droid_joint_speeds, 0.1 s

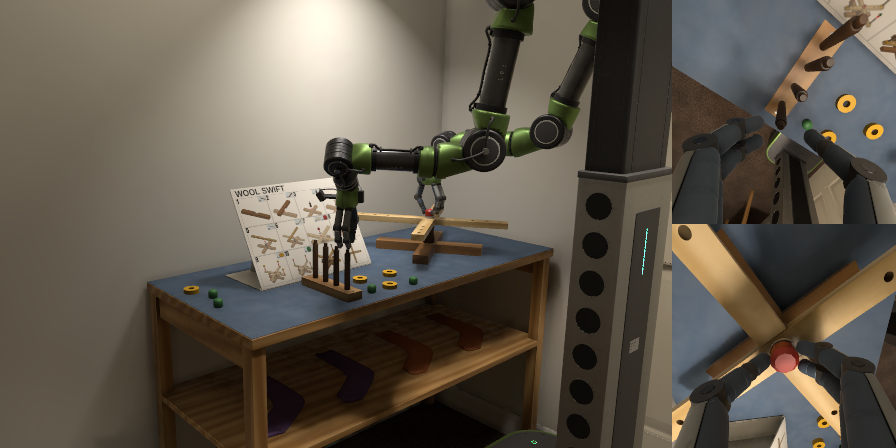R joints -15 14 73 -8 -53 -165, 589 -96 944, -8 0 -100, -100 -6 8, 28, tips 0 -23 146, 12 22 147, -12 22 146. L joints 46 2 91 39 -102 80, 390 444 959, 0 -1 -100, 51 -86 0, 43, tips 0 31 146, 12 -30 147, -12 -30 146. Torso joints 838. Base. Camera -816 1487 1351, 75 -62 -21, -64 -77 0

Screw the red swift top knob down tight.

[-0.06, 0.03, -0.05, -0.50, -0.12, 0.90, 0.91, 0.000, 0.005, -0.012, 0.000, 0.010, -0.008, 0.000, 0.010, -0.003, 0.00, 0.00, 0.00, 0.00, 0.00, 0.00, 0.66, 0.000, 0.000, 0.000, 0.000, 0.000, 0.000, 0.000, 0.000, 0.000, 0.000, 0.000, 0.000, 0.00]
